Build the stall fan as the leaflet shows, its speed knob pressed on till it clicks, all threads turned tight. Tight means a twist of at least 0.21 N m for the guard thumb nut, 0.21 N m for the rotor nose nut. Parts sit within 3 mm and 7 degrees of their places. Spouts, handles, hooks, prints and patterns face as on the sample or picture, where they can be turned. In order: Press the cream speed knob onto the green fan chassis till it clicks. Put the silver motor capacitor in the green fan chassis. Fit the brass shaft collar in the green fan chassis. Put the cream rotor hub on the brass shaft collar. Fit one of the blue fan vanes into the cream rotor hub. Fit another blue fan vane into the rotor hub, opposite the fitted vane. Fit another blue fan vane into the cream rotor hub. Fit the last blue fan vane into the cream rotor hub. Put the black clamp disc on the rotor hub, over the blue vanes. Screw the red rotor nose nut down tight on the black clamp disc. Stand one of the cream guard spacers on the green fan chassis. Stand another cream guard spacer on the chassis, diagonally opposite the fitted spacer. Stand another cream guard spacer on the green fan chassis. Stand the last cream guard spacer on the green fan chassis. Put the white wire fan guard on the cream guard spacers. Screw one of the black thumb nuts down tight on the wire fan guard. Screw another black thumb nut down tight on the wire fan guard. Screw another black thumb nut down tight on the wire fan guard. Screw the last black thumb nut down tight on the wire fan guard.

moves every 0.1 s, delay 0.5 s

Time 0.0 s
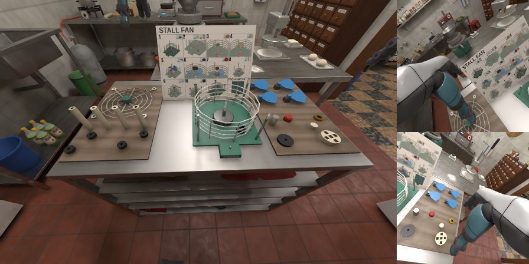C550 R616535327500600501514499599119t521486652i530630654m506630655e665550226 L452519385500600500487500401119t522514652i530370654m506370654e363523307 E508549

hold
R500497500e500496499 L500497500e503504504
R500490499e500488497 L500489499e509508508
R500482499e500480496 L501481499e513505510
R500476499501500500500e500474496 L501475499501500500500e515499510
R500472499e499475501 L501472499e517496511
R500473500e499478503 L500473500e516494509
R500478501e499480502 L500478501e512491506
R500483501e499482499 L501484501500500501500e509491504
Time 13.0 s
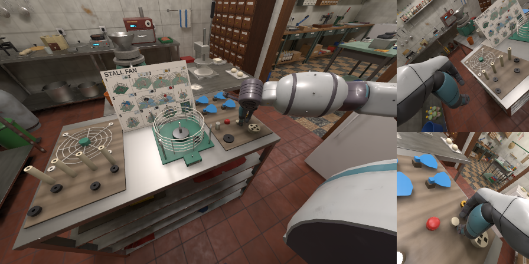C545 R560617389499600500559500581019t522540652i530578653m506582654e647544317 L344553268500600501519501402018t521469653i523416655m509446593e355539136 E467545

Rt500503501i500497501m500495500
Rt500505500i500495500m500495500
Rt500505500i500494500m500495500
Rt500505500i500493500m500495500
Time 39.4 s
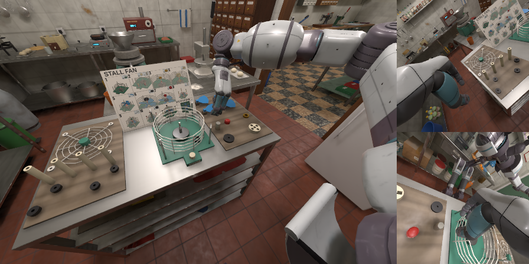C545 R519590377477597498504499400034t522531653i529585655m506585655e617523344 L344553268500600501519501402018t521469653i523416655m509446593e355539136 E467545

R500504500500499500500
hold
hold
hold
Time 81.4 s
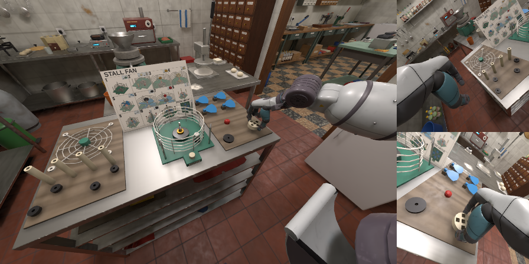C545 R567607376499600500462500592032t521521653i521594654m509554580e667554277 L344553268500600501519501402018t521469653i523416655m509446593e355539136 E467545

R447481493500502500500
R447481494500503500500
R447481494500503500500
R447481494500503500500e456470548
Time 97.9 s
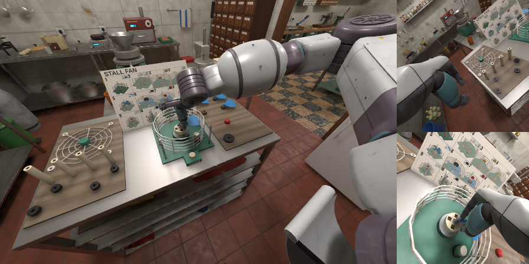C545 R481602367504600502462500593001t522544652i525573654m509556579e602521352 L344553268500600501519501402018t521469653i523416655m509446593e355539136 E467545

hold
R500504501
R500501501t504520493i502481493
Rt501507498i500493498
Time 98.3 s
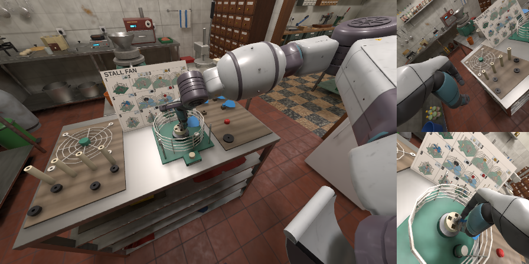C545 R481603368503600502462499593001t521543652i526573654m509556578e602522352 L344553268500600501519501402018t521469653i523416655m509446593e355539136 E467545

Rt500499500i501500500
Ri501501500
hold
Rt500500499i500501500
R500501500t500498500i500503500
Rt500497500i500504500
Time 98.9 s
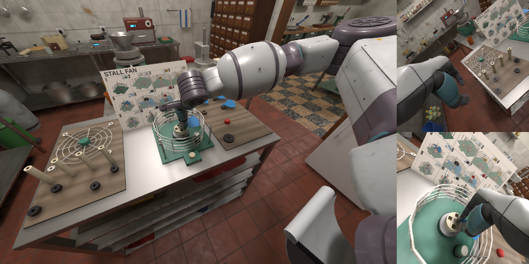C545 R481603367504600502462500593002t521542653i524573654m509556578e602522352 L344553268500600501519501402018t521469653i523416655m509446593e355539136 E467545

hold
Rt500499500i499503500
hold
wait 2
R502500501t500497500i499504500m500499503
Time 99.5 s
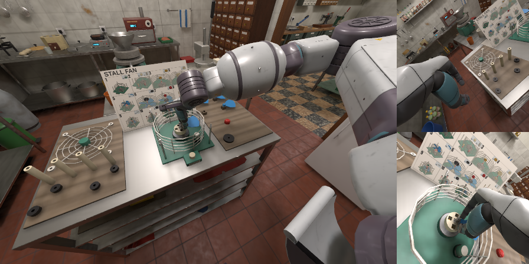C545 R481603367504600502462500593006t521539653i525576654m509556578e602522352 L344553268500600501519501402018t521469653i523416655m509446593e355539136 E467545

R504500501t501495501i499506501m500499508
R504500501i498506501m500498509
R504499501t500498501i499501501m500499509
R502495501i500498500m500500503
R501489500m500500503
R500479500m500500503
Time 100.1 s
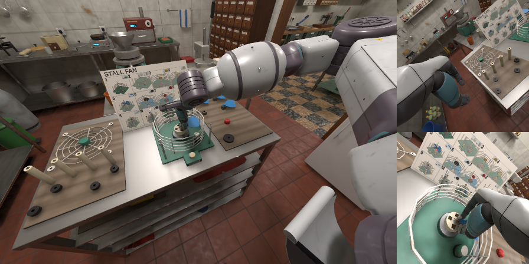C545 R482603367504600501462500593009t521538653i524579654m509556579e603522352 L344553268500600501519501402018t521469653i523416655m509446593e355539136 E467545

R503471503e507489495
R513468511m500501502e520489489
R525470521499499501500e532496482
R533482530
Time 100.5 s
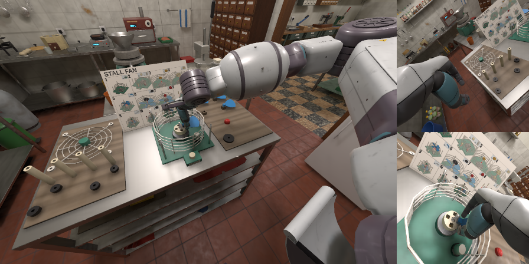C545 R483602368504600501462500593014t521534654i523583655m509554589e604522351 L344553268500600501519501402018t521469653i523416655m509446593e355539136 E467545

R536494539
R529503545500500501500
R519503551e511504493
R509502554
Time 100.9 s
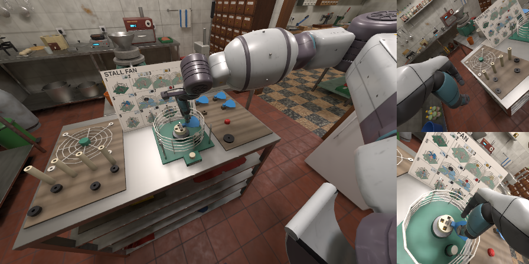C545 R485591370504600502462500593013t521534654i523582655m509554592e609518348 L344553268500600501519501402018t521469653i523416655m509446593e355539136 E467545

R502501555
R499502555500499501500
R499501556
R500501556e480497512
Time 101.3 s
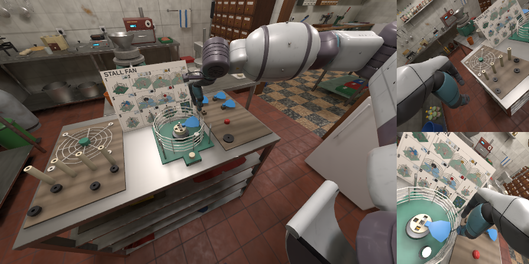C545 R498587385502600501461500592014t521534654i523582655m509554593e621523341 L344553268500600501519501402018t521469653i523416655m509446593e355539136 E467545

R499502555501500501500e479497512
R498509550e478498512
R498517542501500501500
R499521527
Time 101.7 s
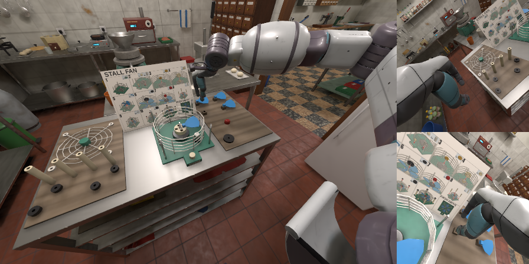C545 R501588408502600500461501592014t521534654i523582655m509554593e619522343 L344553268500600501519501402018t521469653i523416655m509446593e355539136 E467545

R500522513
R499517504
R499511500
R500506500
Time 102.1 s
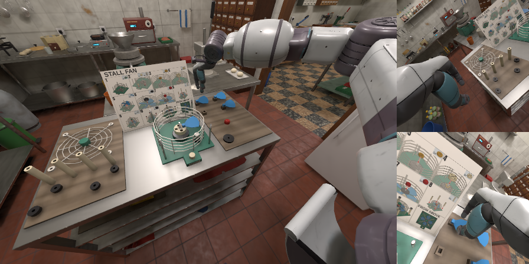C545 R501589431501600500460501592014t521534654i523582655m509554593e609521348 L344554268500600501519501402018t521469653i523416655m509446593e355539136 E467545

R500504500
R500503500
hold
hold
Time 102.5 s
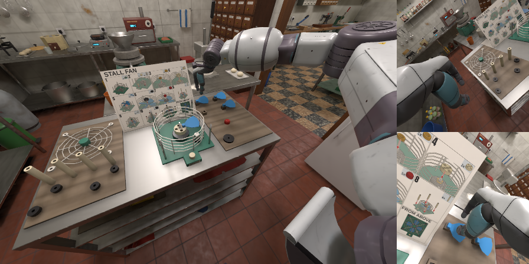C545 R501598439500600500460500592014t521534654i523582655m509554593e605524350 L344553268500600501519501402018t521469653i523416655m509446593e355539135 E467545

hold
hold
hold
hold
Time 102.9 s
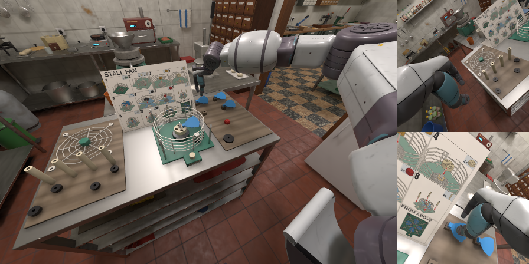C545 R501600439500600501460500592014t521534654i523582655m509554593e605525351 L344553268500600501519501402018t521469653i523416655m509446593e355539136 E467545

R496507497500499500500
R492514495
R491520495499499500500
R493521496
R496519497500499500500
R498514498e499502501
R499509500e498500501
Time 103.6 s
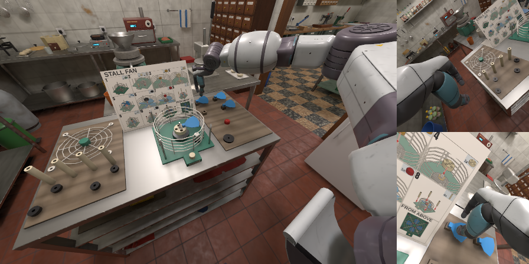C545 R500600439500600501460499592014t521534654i523582655m509554593e605525351 L344553268500600501519501402018t521469653i523416655m509446593e355539136 E467545

R500506500t501504499i500499500e498500501
R500504500t501503499
R500503500t501506499i500496499m500500499
Rt500501500i500499500m499500500
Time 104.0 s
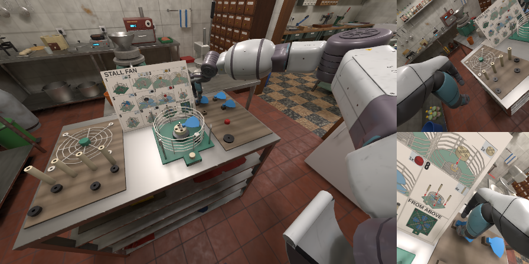C545 R497609437500600500459500591014t521534654i523582655m509554593e603528352 L344554268500600501519501402018t521469653i523416655m509446593e355539135 E467545

Rt500499500
Rt500502499i500497499m500500499
Rt499500500i500499500m500500501
Rt500503501i500497501
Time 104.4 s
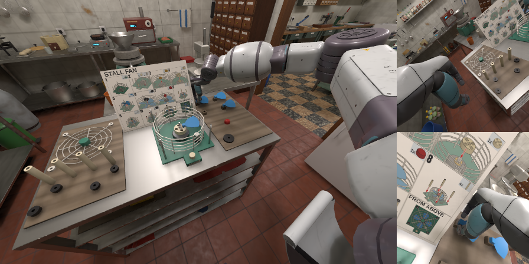C545 R497612437500600500458500591011t521536653i523581655m509554593e602528352 L344553268500600501519501402018t521469653i523416655m509446593e355539136 E467545

Rt500502501i500498501m500500501
Rt500504500i500495500
Rt500505500i501494500
Rt500502500i501497500
Rt500504498i501495498m500500499
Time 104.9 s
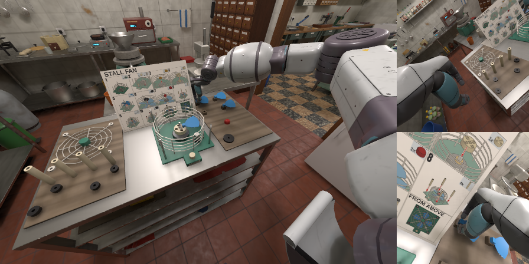C545 R497612437500600500458500591007t521539653i523578654m508554593e602528352 L344553268500600501519501402018t521469653i523416655m509446593e355539136 E467545

Rt501509497i501491497m500499496
Rt501513496i502487496
Ri502488496m500500496
Rt501513496i502488496m500500496
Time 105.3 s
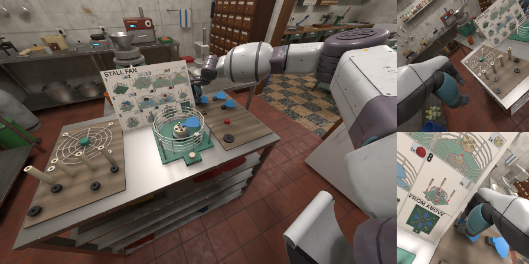C545 R497612437500600500458500591003t522541654i524575656m508554593e602528352 L344553268500600501519501402018t521469653i523416655m509446593e355539136 E467545

Rm500500496
Rm500500496
hold
R500498500m500500496
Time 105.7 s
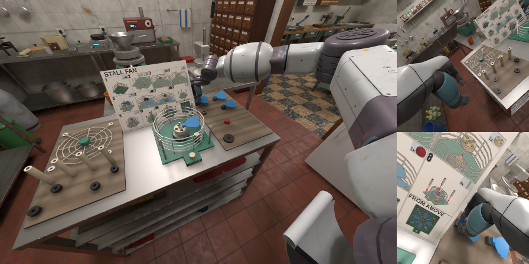C545 R497612437500600500459500591001t522542653i524574655m508554590e602528352 L344553268500600501519501402018t521469653i523416655m509446593e355539136 E467545

R500490500
R500482500500501500500m500500496
R500477500500505500500
R500476500500509500500m500501498
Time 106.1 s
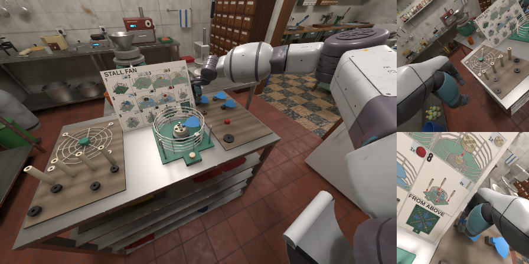C545 R497612437500600500459500591001t522543653i524574655m509554585e602528352 L344553268500600501519501402018t521469653i523416655m509446593e355539136 E467545

R499476500500514500500
R499475500500517500500
R499475500500519499500
R500475499500520499500e486485504
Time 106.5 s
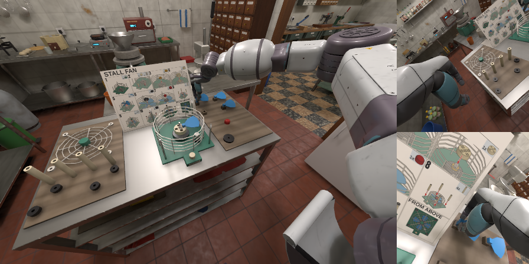C545 R497607437500600500460500592001t521543653i524574655m509554580e603527352 L344553268500600501519501402018t521469653i523416655m509446593e355539136 E467545

R499475498500519499500e487485503
R498477497500519499500e484486504
R498481494500520499500e483486504
R497483492500520499500e481488505
